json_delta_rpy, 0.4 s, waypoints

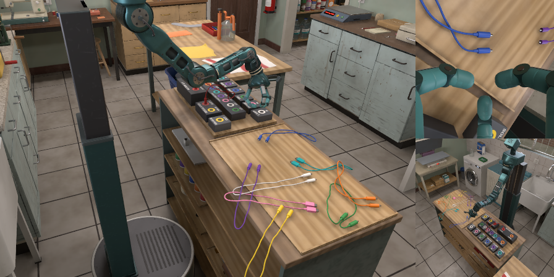R 590 -49 1010, -16 -52 -84, -92 -22 31, 28, tips 0 -23 136, 19 11 136, -19 11 136. Base. Camera -161 -1193 1717, 33 77 -54, 92 -39 1

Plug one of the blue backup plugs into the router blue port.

{"arm": {"position": {"x": -16.1, "y": -59.1, "z": -111.1}, "rotation": {"roll": 4.9, "pitch": -4.2, "yaw": -9.3}, "thumb": {"thumb_x": 0.0, "thumb_y": -0.1, "thumb_z": 0.0}, "index": {"index_x": -0.9, "index_y": -0.4, "index_z": 0.4}, "middle": {"middle_x": 0.8, "middle_y": -0.3, "middle_z": 0.4}}}
